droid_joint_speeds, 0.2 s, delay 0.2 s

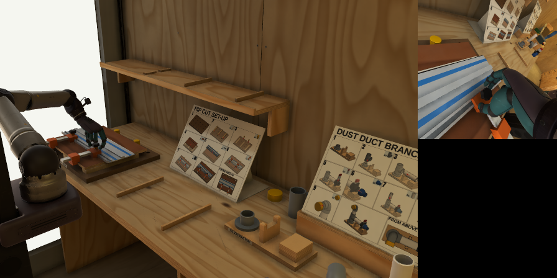R joints -89 69 -68 71 26 79 96, 436 385 100, -1 1 -100, 46 -89 -2, 44, tips 15 17 124, 24 76 126, 7 76 125, -10 40 64, -21 40 58. Torso joints 646. Base. Camera -333 -1229 811, 62 69 -37, 74 -67 -1

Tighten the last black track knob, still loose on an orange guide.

[0.28, -0.92, 0.75, 0.82, -0.25, -1.76, -1.89, 0.54, 0.000, 0.000, 0.000, 0.000, 0.000, 0.000, 0.000, 0.000, 0.000, 0.000, 0.000, 0.000, -0.001, -0.005, 0.003, 0.000, 0.000, 0.000, 0.00]
